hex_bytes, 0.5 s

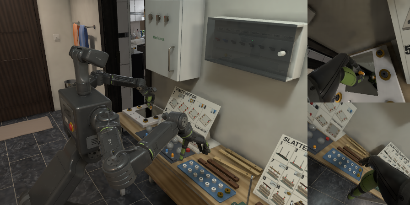R 165 624 923, -1 100 0, 84 1 55, 96, tips 15 -12 123, 21 106 124, 4 106 125, -13 107 122, -28 104 102. L -23 735 1697, -1 100 -1, -52 -1 -85, 2, tips 15 -34 124, 16 -57 125, 6 -45 64, -10 -42 57, -21 -41 52. Base. Camera 831, 0 38 92, 100 0 0

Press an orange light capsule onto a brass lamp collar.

8048017FF80080080000080080080080080080080080080080080080080080080045131380E800800800FFF800800800800800800800800800800800800800800800800800800
